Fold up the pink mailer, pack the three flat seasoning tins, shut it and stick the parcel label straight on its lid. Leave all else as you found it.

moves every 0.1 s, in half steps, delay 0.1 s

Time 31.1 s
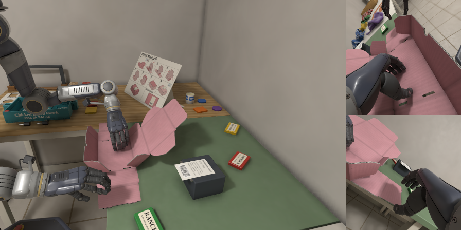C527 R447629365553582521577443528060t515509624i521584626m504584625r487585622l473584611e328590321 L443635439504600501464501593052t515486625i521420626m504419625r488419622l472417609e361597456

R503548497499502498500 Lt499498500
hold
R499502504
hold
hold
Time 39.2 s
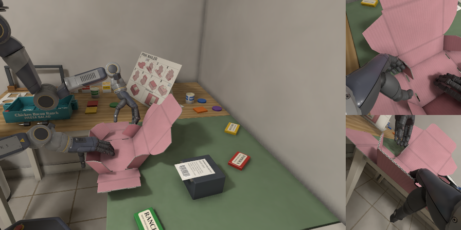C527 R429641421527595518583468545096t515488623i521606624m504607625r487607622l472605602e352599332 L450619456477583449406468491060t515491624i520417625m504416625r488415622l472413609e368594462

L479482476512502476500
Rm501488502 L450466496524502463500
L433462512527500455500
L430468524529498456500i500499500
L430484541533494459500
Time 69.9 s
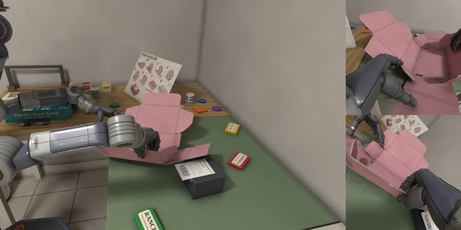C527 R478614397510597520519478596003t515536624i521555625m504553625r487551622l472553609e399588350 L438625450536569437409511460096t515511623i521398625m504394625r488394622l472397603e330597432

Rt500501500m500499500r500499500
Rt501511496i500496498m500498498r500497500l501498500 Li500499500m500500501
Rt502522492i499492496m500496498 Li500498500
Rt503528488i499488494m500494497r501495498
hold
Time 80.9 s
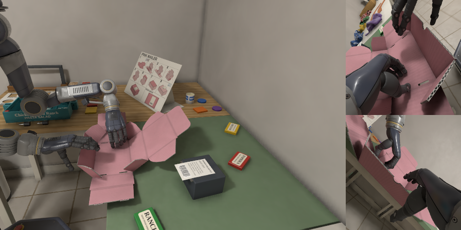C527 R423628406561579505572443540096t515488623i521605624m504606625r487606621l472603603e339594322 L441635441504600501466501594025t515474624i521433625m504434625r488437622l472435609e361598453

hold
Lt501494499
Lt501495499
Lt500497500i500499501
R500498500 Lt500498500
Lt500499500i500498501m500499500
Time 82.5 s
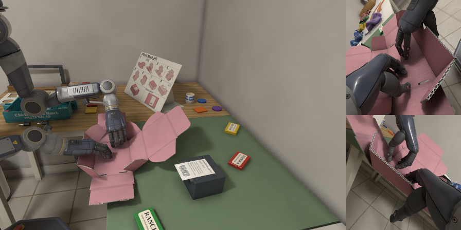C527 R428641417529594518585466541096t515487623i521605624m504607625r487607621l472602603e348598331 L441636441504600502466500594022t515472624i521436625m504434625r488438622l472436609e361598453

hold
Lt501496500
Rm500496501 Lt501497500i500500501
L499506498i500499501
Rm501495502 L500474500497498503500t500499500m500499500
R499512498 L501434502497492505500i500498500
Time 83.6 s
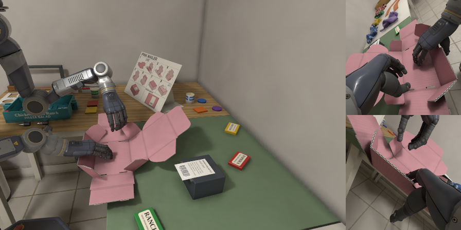C527 R428642417530594518585465541096t515487623i521606624m504609624r487607621l472603603e348598331 L440615443503600497447504585024t515472624i521434625m504434625r488433622l472431609e361597454

Rm500492502 L500500500
R500500500500500500500
Rm500491503
Rm500493502
hold
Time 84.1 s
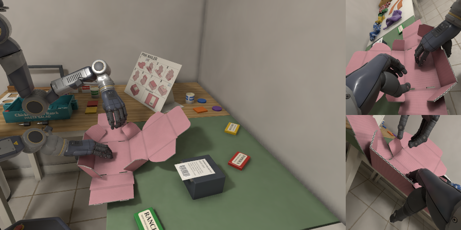C527 R428641417531593519584464540096t515487623i521606624m504605626r487607621l472603603e348598331 L440614444503600496445504583024t515472624i521434625m504434625r488433622l472431609e361598454

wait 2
Rm500495501
Rt500501500m500495500
Rm500496500
R497506497 L498494501500496500500
R495514497499500506500 L494472507497482497500
R493520496496500509500 L493456511495472497500
R493520496t500499500 L494468507497480497500
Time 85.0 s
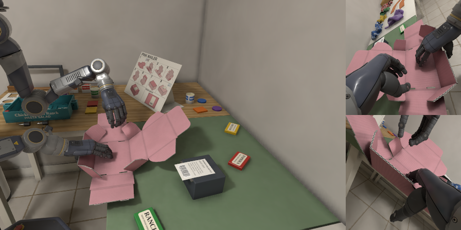C527 R428641417530593519584465541096t515488623i521605624m504606625r487607621l472603603e348598331 L440612444504600496440506580024t515472624i521434625m504434625r488433622l472431609e360598453

hold
hold
Rm500492502
hold
Rm500491502 L500500500
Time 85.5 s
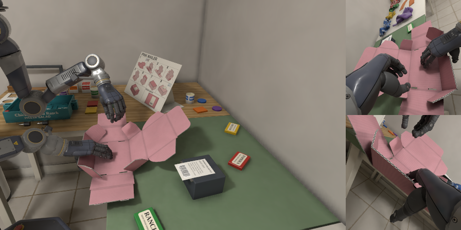C527 R428642417530594518584465541096t515487623i521606624m504608624r487607621l472603603e348598331 L439608445505600494434508574024t515472624i521434625m504434625r488433622l472431609e359598453

Rm501491503 L502500500
hold
Rm501490503
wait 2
Rm501489503
Ri500499500 Le506500491
Le508500483
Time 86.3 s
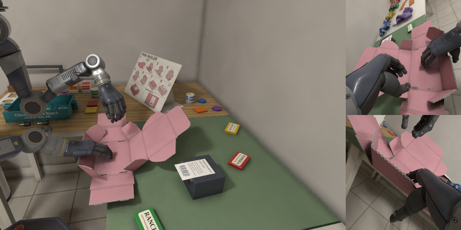C527 R428642417530594518584465541096t515487623i521606624m504608625r487607621l472603603e348598331 L439608445505600495434508574024t515472624i521434625m504434625r488433622l472431609e359598453

Rm501489503 Le509500482
Rm500489503 Le509500482
Le509498482
Ri500503499m500489502 Le509498480
Rm501489502 L485502511497488495500t500509500i500491500m500491500r500491500l500491500
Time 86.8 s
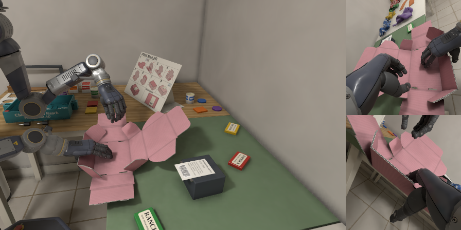C527 R428641417530593518584465541096t515487623i521603625m504607626r487607621l472603603e348598331 L439608445505600494434508574024t515472624i521434625m504434625r488433622l472431609e361598448

Ri500503499 L456502530492466484500t500518500i500483500m500484500r500485500l500483500
Ri500503499m501489502 L433500545490450475500i500485500m500484500l501487500
Ri500502499 L424500549488446472500i500491500m500491500r500491499
Ri500501500 L426502550486446472500l500497500
Ri500499500 L428502548486446472500r500497500
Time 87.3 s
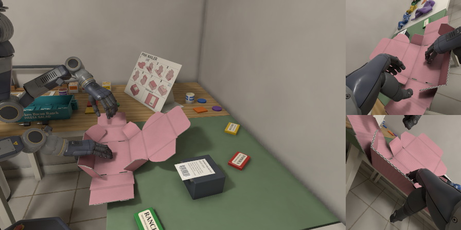C527 R428641417530593518584465541096t515487623i521606624m504607625r487607621l472603603e348598331 L427608454523597492416524549058t515489624i521417625m504416625r488418622l473416609e336599440

Rm501487502 L429502546488446472500e352432439
L429502544488446472500
L452518546492456475500
L493546544500474482500
L523564543505486487500
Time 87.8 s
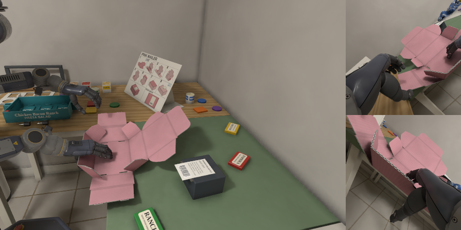C527 R428641417530594518584465541096t515487623i521606624m504608625r487607621l472603603e348598331 L410609467550586500414550502060t515491624i521416625m504416625r488415622l472413609e302583424

Rm500486502 L531568543507490489500
Rm500486502 L532558537506492491500
L538538530503494495500
L541504510504500499500
Rm501486502 L539462483510508502500
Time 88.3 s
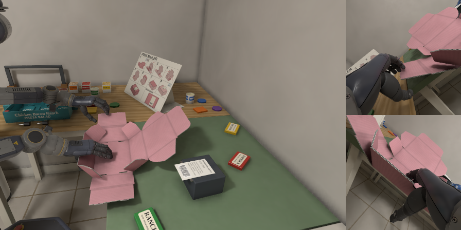C527 R428641417530594518584465541096t515487623i521606624m504607625r487607621l472603603e348598331 L418624478558581509419558496060t515491624i521416625m504416625r488415622l472413609e310588426

L533434459515514508500
L525422438516516512500
R498518491493492513500 L521426429511516513500
R504514484487476518500 L520438429509512515500
R509512480485464519500m501485503 L521452431507508514500
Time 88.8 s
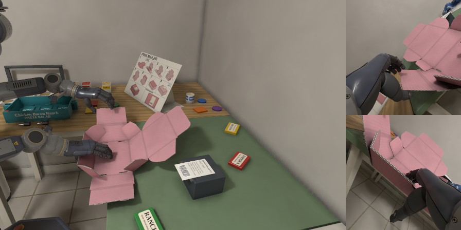C527 R428641417529594518584466543096t515487623i521606624m504607625r487607621l472603603e348598331 L426608466553584511415552512060t515491624i521416625m504416625r488415622l472413609e311590430

R512512478483458520500 L518470443503504513500t500500501
R513512481480454522500t500501500m500487503 L515488456502500511500
R513512481480452524500 L514496460502500511500
R512512478477448525500m500489503 L517496457502500511500t501499500
R512512476475446525500m500490503 L517496455502498511500
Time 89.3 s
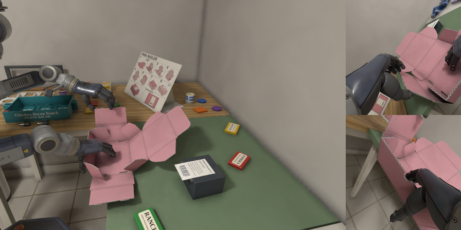C527 R432638412513598514564481575096t515488623i521606624m504603625r487607621l472603603e352599335 L430601451543589513410541517061t514492625i521416625m504416625r488415622l472413609e316593433

R512512476475446525500m501491503 L515496456502498509500
R505514481481462520500 L500500498500500500500t502498500
R497520487486482515500 L482508555497502487500
R492522492 L462508581494502484500
Rm503489502 L442502568487498495500e463476464
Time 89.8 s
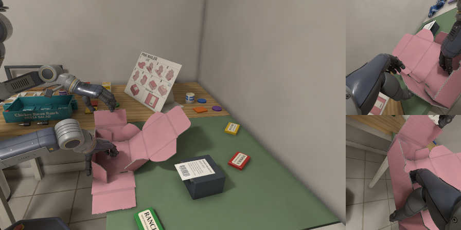C527 R435636409500600505535495594096t517488623i521606624m502606626r487607621l472603603e364600342 L431601449542590513410540517060t515491625i521416625m504416625r488415622l472413609e317593434

Rt498502500m504489502 L454492530475496510500e503496480
Rt499503500 L497488489460496527500
Rt499504500 L537490476451494540500t499501500
Rm505488501 L558500490446490542500
R491522496492496508500t498501500 L568508506445486540500
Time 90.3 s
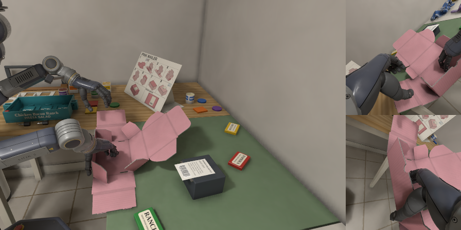C527 R435636408499600505535496594096t516491623i521606624m502607626r487607621l472603603e365600342 L426599454529595488405530504059t516490625i521416625m504416625r488415622l472413609e326597435

L576516517443482538500
Rm504489502 L581520524442480535500
L580522526443480531500
Rm503492502 L578534525450482527500
Rm502493503 L572558524462486522500
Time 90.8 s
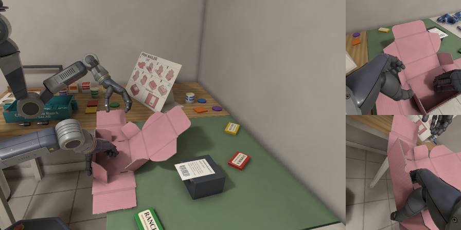C527 R435636409499600505534495594096t515491623i521606624m505603625r487607621l472603603e365600342 L445603456503581441402491482060t515491625i521416625m504416625r488415622l472413609e359598451

Rm502494503 L555560518476490515500
L527534507
Rm501495502
Rm501496502
Rm501497502
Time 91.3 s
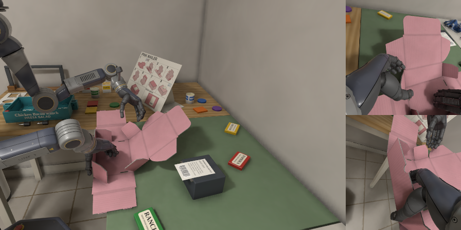C527 R435636409499600505534495594096t515492623i521606624m505603625r487607621l472603603e364600342 L457613460499567426405476479060t515491625i521416625m504416625r488415622l472413609e369595455

R491522494
Rm501498502
hold
Rt500500501m501499502 L500500500
Rm500499502
Rm500499502
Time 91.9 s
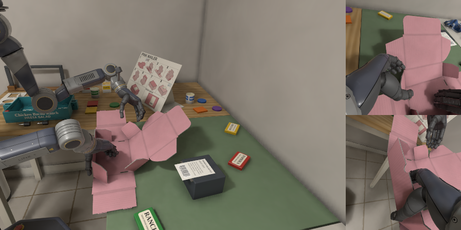C527 R435636408499600505534495594096t515492623i521606624m505604626r487607621l472603603e365600342 L457613459500568426405476479060t515491625i521416625m504416625r488415622l472413609e368595455

Rt500501500m500500502
hold
hold
Rm500501501
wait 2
Rm500502501
hold
Rm500502501
hold
Rm500503501
hold
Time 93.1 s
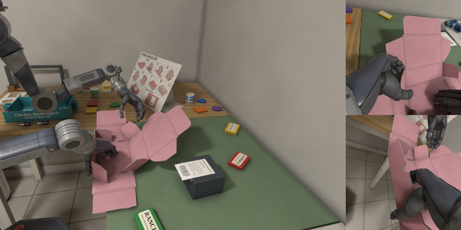C527 R435636408499600505534495594096t516492624i521606624m504605626r487607621l472603603e365600342 L457613459500568426405476479060t515491625i521416625m504416625r488415622l472413609e368595455

hold
hold
Rm500504500
hold
hold
Rm500504501
hold
hold
hold
Rm500504501
hold
Rm500505501
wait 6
Rm500506500
hold
hold
hold
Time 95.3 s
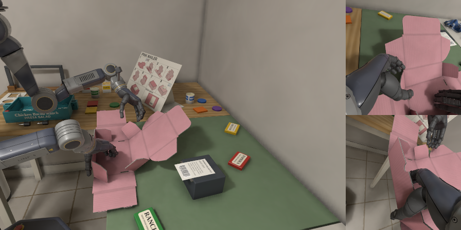C527 R435636408499600505534496594096t516492623i521606624m504607625r487607621l472603603e364600342 L457613459500568426405476479060t515491625i521416625m504416625r488415622l472413609e368595455

hold
Rm500503501
hold
Rm500502501
hold
Rm500501501
hold
Rm501501501
Rm501500501 Lt500501500i500499500m500498500r500499500l500499500
L493508496500500498500t500510500i500490500m500490500r500490500l500494498
L482522491501498496500t500518499i500482500m500482500r500486500l500488495
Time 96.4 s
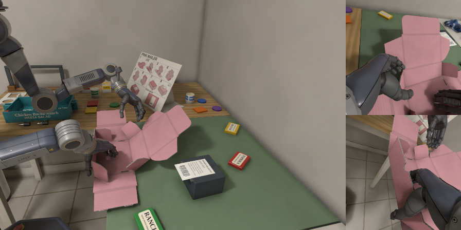C527 R435636408499600505534496594096t516492623i521606624m504608625r487607621l472603603e364600342 L457613459500568426405476479061t515491625i521415625m504415625r488415622l472413609e368595455

Rm501500502 L478528488501496496500t500518498m500482500r500485500l500487495
Rm501499502 L478526488501498496500i500492499l500491496
Rt499500500 L482520491i500496499r500493500l500496498
L483518494l500497498
L480508491500498498500
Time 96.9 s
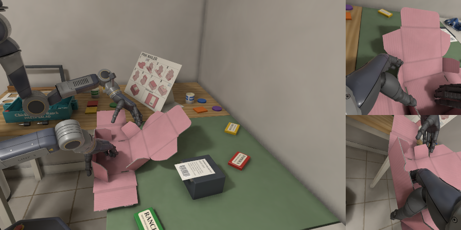C527 R435636408499600505534495594096t516492623i521606624m504608625r487607621l472603603e365600342 L452619457503568427405479477096t515511623i521396625m504395625r487396622l472398604e361598451

Rm501498501 L473498485500496498500l500499500
L468492480500496498500l500501501
L466492477500494498500l500500501
Rm501498502 L469496474498490500500
Rm501497502 L470500472498486500500m501503501
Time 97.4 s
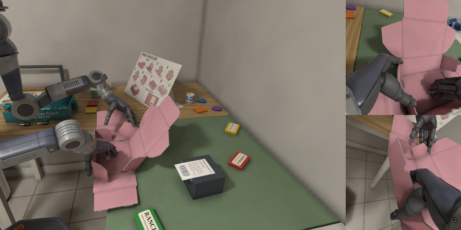C527 R435636408499600505534496594096t515492623i521606624m504608625r487607621l472603603e364600342 L445618453507569428406482473096t515512623i522395625m503392625r487394622l472397603e351599447

L469504468500484500500m501505501
L471508466500484500500
L472512464500486500500i498498499m502508502
L472516464500486498500i498497499m503509502
Rm501496502 L479518470502488490500i497496498m504510502
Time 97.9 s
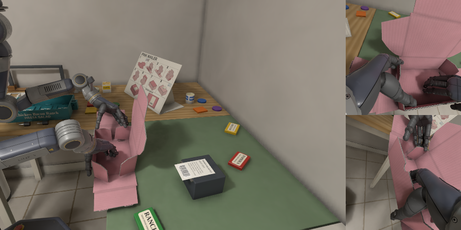C527 R435636408499600505534496594096t515492623i521606624m504608625r487607621l472603603e365600342 L438619446520569431411484458096t515512623i523397625m502389624r487394622l472398603e335599440

L489522479509492480500m504511502
Rm501496503 L496524484512496474500i496496498m505512503
L497526487512498476500i496495498m505512503
Rt500498500m501496502 L500524490509498482500t497495501m506512502
Rt500496500 L502522490507500489500t498495502i495496498m506512502
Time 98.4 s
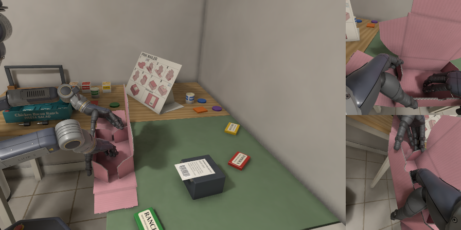C527 R435636408499600505534495594096t515492623i521606624m504607626r487607621l472603603e365600342 L435622442540569440414505449096t516515622i523395625m501392625r487394622l472398603e319594435

L504518493503502495500t497494502m506513502
Rm502495502 Lt498494502i494497498m506513502
Lt498492502i493497498m507513502
hold
Lt499492502m507514502
Lt499492502i492497498m508514502
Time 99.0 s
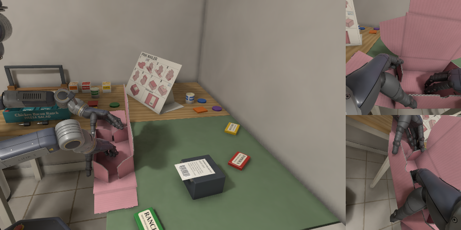C527 R435636408499600505534495594096t515488623i521606624m504607625r487607621l472603603e365600342 L435624442546569444416513448096t515514622i523395624m502392625r487394622l472398603e316593434

Lt499491502
Rm502494502 Lt499490502i491497498m508515502
hold
Lt499492502i490497498m509516503
Lt499494501i490498498
Lm509517502
L506512493i489499498m509518502
hold
Rm502493501 Li488499498m510518502
Lt498494501m510519502
Li487499498
Rm502493502 Lm510519502
Lm510520502
Rm502493503 Li486498497m511520502
Li486498497
Li485497497m511521502
Rm502492503 Li485497496
Lm511522501
Li484497496m512522501
hold
Li483496496m512523501
Rm502492502
Li483496495
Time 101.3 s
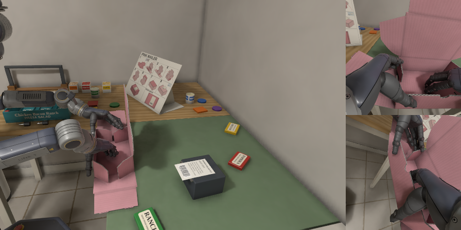C527 R435636408499600505534496594096t515488623i521606624m504607625r487607621l472603603e365600342 L435624442546569444416513448096t515513622i523394624m502393625r487394622l472398603e316593434

Li482496495m512524501
Lm513524501
Li481496495m513525501
hold
Li481495495
Li480495494m513526501
hold
hold
Rm502492501 Lm514527501
Li480495494
Li480494494
Rm502492502 Lm513528500
hold
Rm502492503 Li479494493
Li479494493
hold
Li479493493m513528500
hold
Rm502491502
hold
Lm513529501
Rm502491503 Li479492493
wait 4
Lt497494501
Lm512530501
hold
Rm502491502
hold
hold
Lm512531500
hold
Rm502492501
hold
Li479492492
hold
hold
Rm503491503 Lt498494500m512532500
hold
Lt497494501
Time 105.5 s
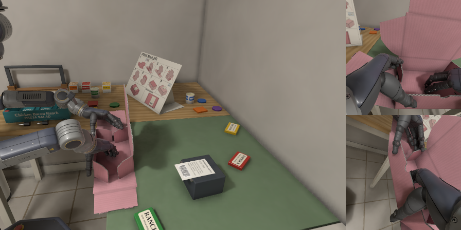C527 R435636408499600505534496594096t515488623i521606624m504607625r487607621l472603603e365600342 L435624442546569444416514448096t515513622i523394624m503394625r487394622l472398603e316593434

Rm502491503 Lt497493501i479491492
Lt496492502
Lt498492502
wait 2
Li479490491
R491516496490498508500 Lt498493501
R489500495
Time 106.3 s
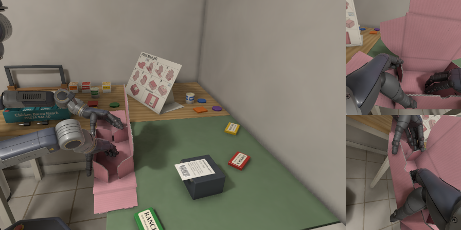C527 R435636408499600505534495594096t515488623i521606624m504606626r487607621l472603603e365600342 L435624442546569444416514448096t514514622i523394624m503394625r487394622l472398603e316593434

R489478495492502506500 Lt498493501i479490491
R491450496493508504500m501493500
R493426496495512503500m499504498
R495418497498516500500m498508498
R497420503503522497500 Li479490491
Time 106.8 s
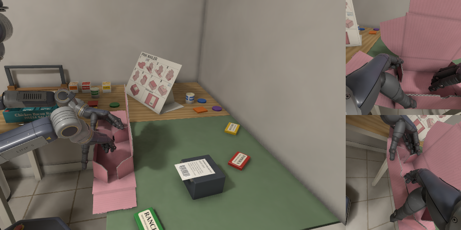C527 R433626407496600501539500592096t515488623i521606624m506599627r487607621l472603603e366600343 L436624442545569444415514448096t514513622i523394624m503394625r487394622l472398603e316593434

R502424519508530492500
R506430534512536486500
R509436546515542481500m500501500 Li479490491
R512442552517544480500
R513444555518546478500 Li479489491
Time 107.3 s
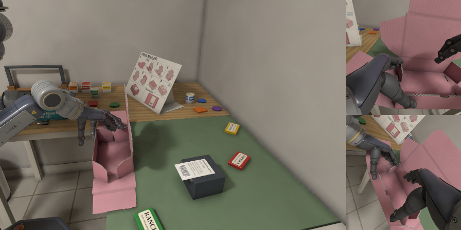C527 R434606414508599509564488576096t515488623i521606624m504606626r487607621l472603603e367599344 L436624442545569444415514449096t514513622i523394624m503394625r487394622l472398603e316593434

R515446555518544478500
R517454549515538479500
R522468538512528484500
R529486524508516492500
R536500513
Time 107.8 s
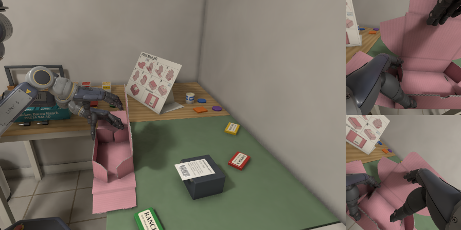C527 R440593428531594516582465545096t515488623i521606624m504606626r487607621l472603603e372598351 L436624442545569444415514449096t514513622i523394624m503394625r487394622l472398603e316593434

R537506509
R537508507
R537506507
R529506507r500501500
R516504504r500502500e502498511
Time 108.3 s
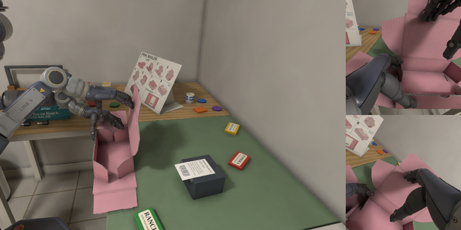C527 R449593431532593517583463543096t515488623i521606624m504606626r487606621l472603603e377597354 L436624442546569444415514448096t515513622i523393624m503394625r487394622l472398603e316593434

R495502497 Li478490491
R465500491
R448498479500500502500r500502500 Li478491491
R445498462503502505500 Lt500500501i493501499m505500500
R459502439508504510500r500499500 Lt502503501i503503502m500483500
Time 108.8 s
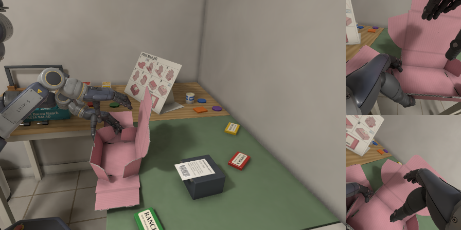C527 R445594430532593517583464543096t515488623i521606624m504606626r487608622l472603603e373598353 L436626441544569443415512449089t513508623i516389622m508419626r487394622l472398603e316593434

R485508408514504520500 Lt502503501i505504502m498479500
R508514385519506525500 Lt502502500i504504502m497480499
R516516376522506528500 Lm496489499
R521524382523508530500 Li501500500m496495499
R529538390523510532500
